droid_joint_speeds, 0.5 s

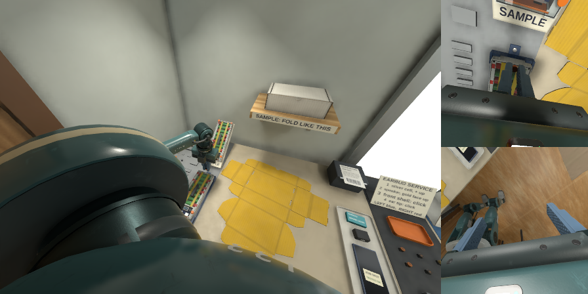R joints 30 106 -6 123 -64 102 -149, 284 -395 400, 0 0 -100, 0 -100 0, 110. L joints -4 53 2 102 -127 95 34, 357 448 70, 0 0 -100, 43 -90 0, 10. Torso joints 478. Base. Head 47 41. Camera 87 61 612, 51 55 -66, 73 -68 0

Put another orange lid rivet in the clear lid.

[-0.01, 0.00, 0.01, 0.00, 0.00, 0.00, 0.00, 0.00, 0.09, -0.08, -0.14, 0.06, -0.08, 0.04, 0.12, 0.94, -0.002, 0.000, 0.000, 0.000, 0.00, 0.00]
